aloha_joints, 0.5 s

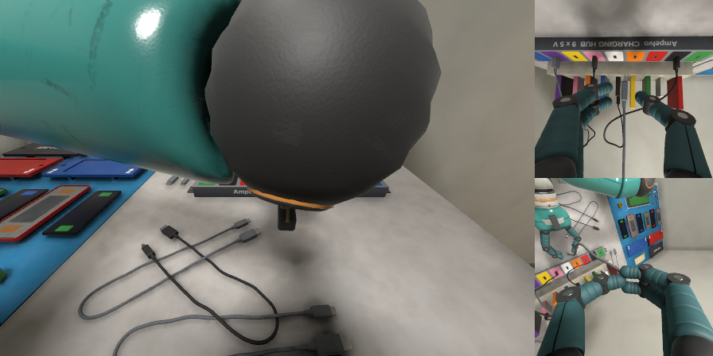R joints 98 45 -45 75 113 -87 -17, 504 -5 432, 0 64 -77, 23 75 62, 0, tips 0 -6 130, 12 3 131, -12 4 131. L joints 75 25 -83 116 8 -100 8, 469 -25 125, 86 -4 -51, 7 100 3, 31, tips 0 24 145, 12 -23 147, -12 -24 147. Torso joints 484. Base. Head 0 33. Camera 197 0 260, 84 0 -54, 0 -100 0
[1.303, 0.436, -1.448, 2.021, 0.142, -1.738, 0.145, 0.25, 0.000, 0.024, 0.145, 0.012, -0.023, 0.147, -0.012, -0.024, 0.147, 1.717, 0.781, -0.780, 1.313, 1.967, -1.527, -0.301, 0.00, 0.000, -0.006, 0.130, 0.012, 0.003, 0.131, -0.012, 0.004, 0.131, 0.484, 0.000, 0.000, 0.000, -0.001, 0.576]

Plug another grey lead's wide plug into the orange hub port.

[1.302, 0.435, -1.446, 2.007, 0.143, -1.728, 0.144, 0.17, 0.000, 0.019, 0.145, 0.012, -0.018, 0.147, -0.012, -0.019, 0.147, 1.717, 0.781, -0.780, 1.313, 1.967, -1.527, -0.301, 0.00, 0.000, 0.002, 0.124, 0.012, -0.002, 0.127, -0.012, -0.003, 0.127, 0.484, 0.000, 0.000, 0.000, -0.002, 0.575]
